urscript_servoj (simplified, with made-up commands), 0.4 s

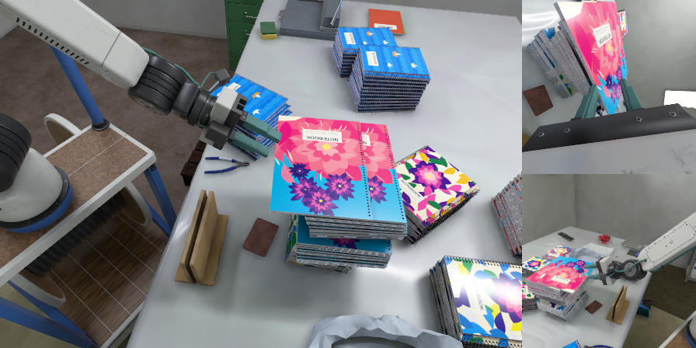R joints -42 2 136 -140 29 61, 700 301 1064, 84 35 -41, 37 16 91, 40. Camera 927 -39 1501, -35 49 -79, 80 59 1
servoj([-0.7404, 0.0402, 2.3740, -2.4390, 0.5061, 1.0703])
rq_move(162)

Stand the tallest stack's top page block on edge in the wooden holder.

servoj([-0.7713, 0.1627, 2.4644, -2.6136, 0.8602, 1.3157])
